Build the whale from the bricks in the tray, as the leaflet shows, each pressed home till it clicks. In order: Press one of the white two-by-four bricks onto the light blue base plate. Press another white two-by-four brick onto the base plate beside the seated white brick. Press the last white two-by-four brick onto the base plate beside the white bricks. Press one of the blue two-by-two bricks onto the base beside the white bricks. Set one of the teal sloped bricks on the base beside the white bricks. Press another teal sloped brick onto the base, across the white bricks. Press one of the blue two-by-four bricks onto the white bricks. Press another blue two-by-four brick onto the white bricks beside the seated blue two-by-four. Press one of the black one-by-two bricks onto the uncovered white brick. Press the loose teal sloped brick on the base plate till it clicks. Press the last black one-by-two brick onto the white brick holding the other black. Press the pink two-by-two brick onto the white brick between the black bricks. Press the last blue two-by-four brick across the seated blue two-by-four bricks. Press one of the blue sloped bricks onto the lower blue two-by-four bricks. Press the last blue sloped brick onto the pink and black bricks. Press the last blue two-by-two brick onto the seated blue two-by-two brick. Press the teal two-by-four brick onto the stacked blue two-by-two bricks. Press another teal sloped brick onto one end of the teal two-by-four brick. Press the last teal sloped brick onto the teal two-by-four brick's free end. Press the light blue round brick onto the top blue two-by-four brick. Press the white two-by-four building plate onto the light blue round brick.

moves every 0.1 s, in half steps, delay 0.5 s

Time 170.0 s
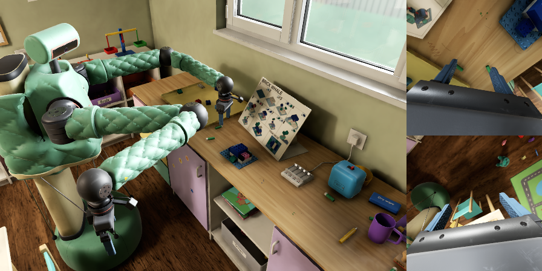C535 R426691388500600500524500403110e484651496 L523723601501600500455500410076e435661693

L489498608499472502500e458508548
L491498609500470500500e457506546
L491500609500470500500e462506541
L492500610500470500500e462506537
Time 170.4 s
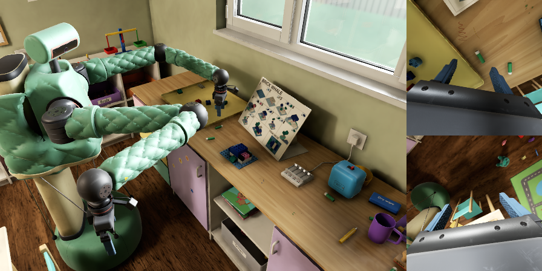C535 R426691388500600500524500403110e484651496 L520723624500600500476500403076e424661708

L494500606500472500500e464508531
L498500608502472501500e469508527
L500502609502470501500e470506525
L500502609501470498500
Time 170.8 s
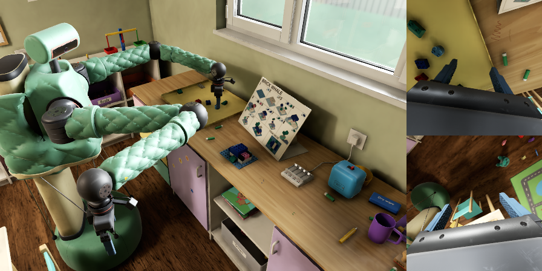C535 R426691388500600500524500403110e484651496 L518723648500600500498500400076e413661720

L501504610501470498500
L504506609500472500500
L505506607500472500500e486506511
L507506604500472500500e493502505
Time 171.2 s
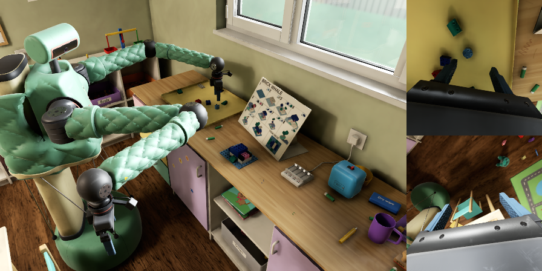C535 R426691388500600500524500403110e484651495 L517724671500600500520500402076e404661728

L509504607501470498500
L512508606501470498500
L513512605500472500500
L515516601502472501500e521512486
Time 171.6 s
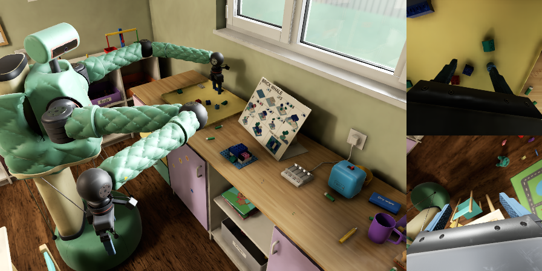C535 R426691388500600500524500403110e484651496 L518726695500600500541500409076e397663733

L518518589503474499500e522510482
L515520565501480498500
L507522539501486498500
L503512517503492499500
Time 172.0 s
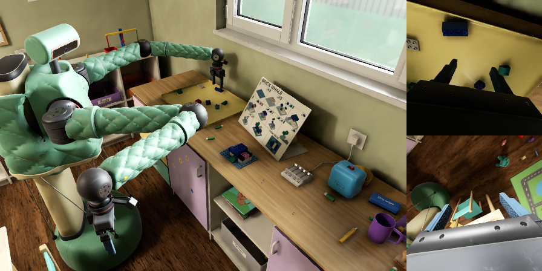C535 R426691388500600500524500403110e484652495 L520728718500600499560499420076e394665735

hold
hold
hold
hold
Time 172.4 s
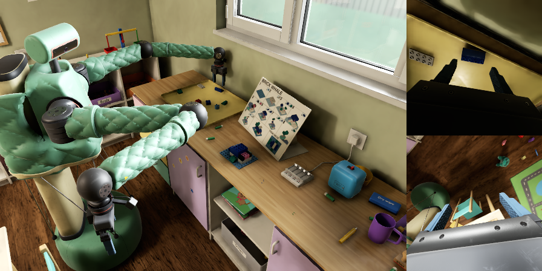C535 R426691388500600500524500403110e484651496 L523733733500600499572499430076e396666734

L499496497
hold
L499496497
hold
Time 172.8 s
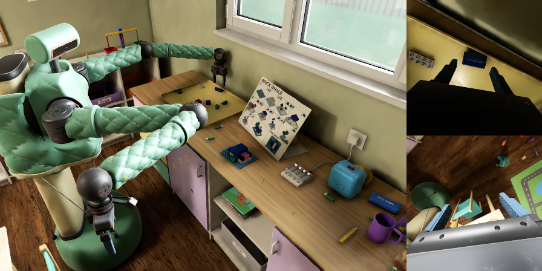C535 R426691388500600500524500403110e484651495 L523734734500600500573500431076e396666734

hold
hold
L498502499
L498510499
L498518499
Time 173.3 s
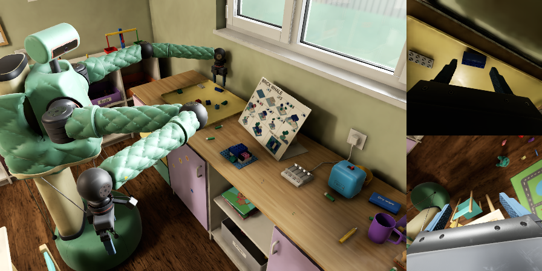C535 R426691388500600500524500403110e484651496 L524734734500600500573500431076e396666733

L498524499
L496526498
L496526498
L498522499
L498516499
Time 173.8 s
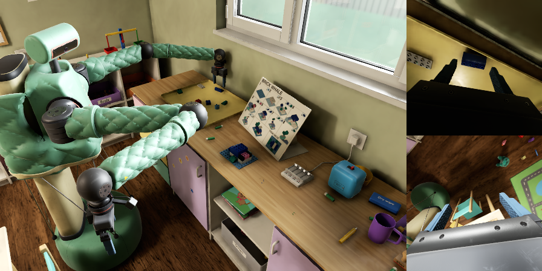C535 R426691388500600500524500403110e484651495 L524737734500600500573500431076e397668733

L498508499
hold
hold
L498496499500500500460
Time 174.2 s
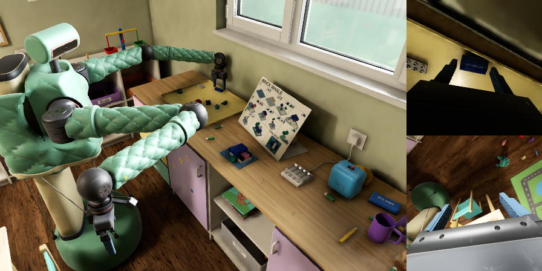C535 R426691388500600500524500403110e484651495 L524743734500600500573500431076e397671733

L498496499500500500460
L498496499500500500460
L498496499500500500460
L498492499500500500490
L498470499500500500490e514490489
L498446495500502500490e516480490
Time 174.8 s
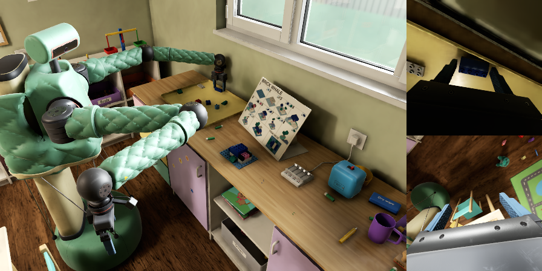C535 R426691388500600500524500403110e484651495 L524744734500600500573500431076e397671733

L498436472500510500500e513480491
L495446446500518500500e516484490
L494456421500522500500e514490489
L497462403500524500500e526492484
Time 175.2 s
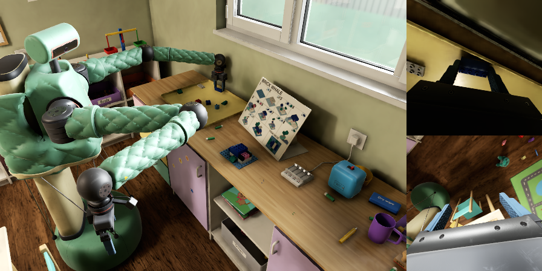C535 R426691388500600500524500403110e484651495 L524743734500600500573500431063e397670733

Re502508514 L498474392499528502500e528498480
L500476391499528502500e535498475
L500476391498528499500e537498471
L500484391500528500500e539504470
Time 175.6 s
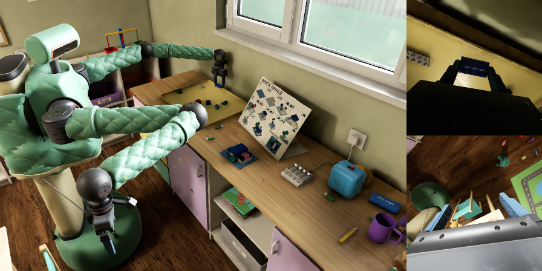C535 R425691388500600500524500403110e484651495 L523732726500600500566500425063e396665733

L502484392500528500500e545502464
L503488390499528502500e548504461
L504486393497526501500e546500460
L503488390498526499500e547504459
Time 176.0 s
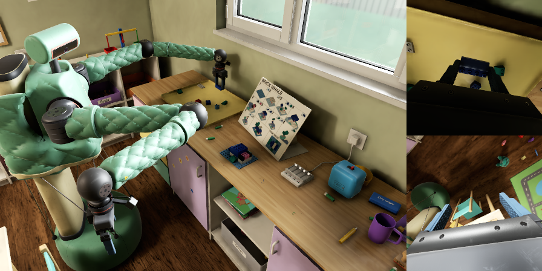C535 R426691388500600500524500403110e484651496 L524726703500600500550500413063e400663731

L505488395500528500500e550504453
L505490391500528500500e555502447
L508490394500526500500
L508490394500528500500
